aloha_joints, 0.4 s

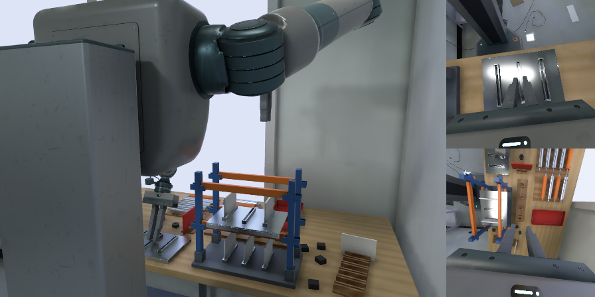R joints 116 28 -111 94 -67 81 -26, 625 -136 1269, -1 0 -100, 100 -7 -1, 29. L joints 69 37 -114 94 -88 68 57, 428 230 836, -43 0 -90, -1 100 1, 14. Torso joints 895. Base. Camera -447 -387 1342, 92 36 -17, 36 -93 0
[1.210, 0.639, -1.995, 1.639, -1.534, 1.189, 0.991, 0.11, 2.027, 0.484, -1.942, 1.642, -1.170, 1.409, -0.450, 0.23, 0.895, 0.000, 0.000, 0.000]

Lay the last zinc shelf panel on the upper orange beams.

[1.321, 0.700, -1.967, 1.794, -1.489, 1.272, 1.067, 0.00, 1.987, 0.574, -1.963, 1.587, -1.216, 1.420, -0.582, 0.23, 0.894, 0.000, 0.000, 0.000]
